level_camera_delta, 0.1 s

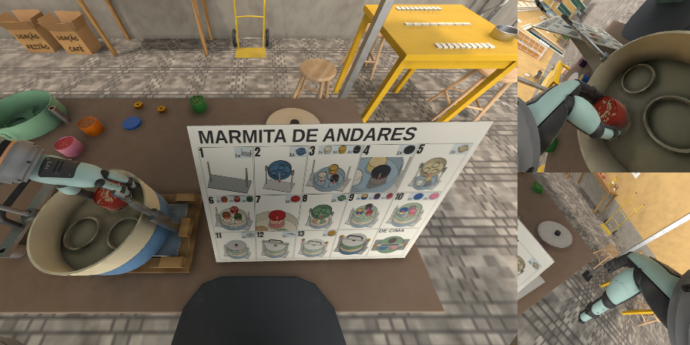R 410 97 180, 0 100 -1, -17 1 99, 81, tips 13 -10 103, 18 89 104, 3 90 105. L -300 331 139, 0 100 0, -98 0 -18, 48, tips 12 -7 104, 18 -68 106, 3 -68 105. Base. Head 0 43. Camera 435, 0 86 50, 100 0 0

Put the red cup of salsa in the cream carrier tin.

R500500500500500500500t500500500i500500500m500500500 L500502498500500500485t502485499i500507499m501504499 B500500500
